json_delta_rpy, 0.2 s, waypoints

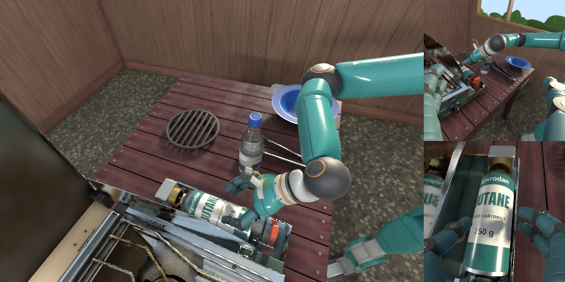R 594 -246 119, 62 -33 -71, -51 -86 -4, 61, tips 0 -39 145, 12 39 146, -12 39 147. L 475 128 311, -4 -99 -14, -99 2 15, 126, tips 0 75 145, 12 -74 147, -12 -74 147. Camera 671 -32 624, -14 -63 -76, -96 28 -6

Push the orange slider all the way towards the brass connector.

{"right": {"position": {"x": -34.7, "y": 28.3, "z": 13.7}, "rotation": {"roll": 6.9, "pitch": -0.4, "yaw": 4.0}, "grip": 0.33, "thumb": {"thumb_x": 0.0, "thumb_y": 11.0, "thumb_z": 0.0}, "index": {"index_x": 0.0, "index_y": -12.0, "index_z": 0.0}, "middle": {"middle_x": 0.0, "middle_y": -12.0, "middle_z": 0.0}}, "left": {"position": {"x": -0.2, "y": -0.3, "z": 0.3}}}
